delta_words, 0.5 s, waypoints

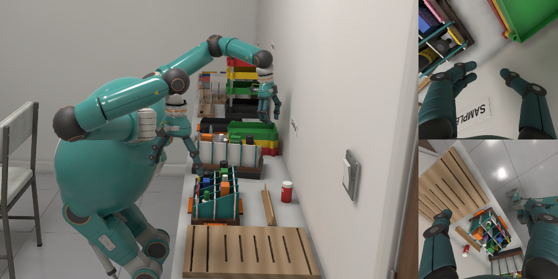R -80 539 1328, 0 100 0, -87 0 50, 126, tips 0 -75 145, 12 74 146, -12 74 146. L 256 584 1944, 19 98 -3, 66 -11 74, 41, tips 0 30 146, 12 -28 147, -12 -29 147. Base. Camera 754, 1 33 94, 100 -2 0

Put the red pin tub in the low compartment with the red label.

Rt500500500i500500500m500500500 L down 1 away 1 open 1t500500500i500500500m500500500 B499485500
